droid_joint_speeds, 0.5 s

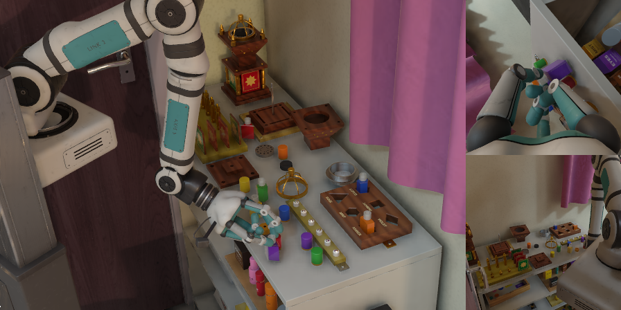R joints 53 58 135 15 -72 -104, 301 -416 58, 31 -81 -50, 83 49 -27, 14, tips 0 -14 146, -21 7 88, -10 -13 112, -8 13 147, -39 -13 146. Torso joints 766. Base. Camera -594 -1286 1115, 57 61 -55, 69 -72 -8

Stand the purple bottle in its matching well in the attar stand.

[0.00, -0.09, 0.06, 0.00, 0.03, -0.01, 1.00, 0.000, 0.000, 0.000, 0.000, 0.000, 0.000, 0.000, 0.000, 0.000, 0.000, 0.000, 0.000, 0.000, 0.000, 0.000, 0.000, 0.000, 0.000, 0.000]
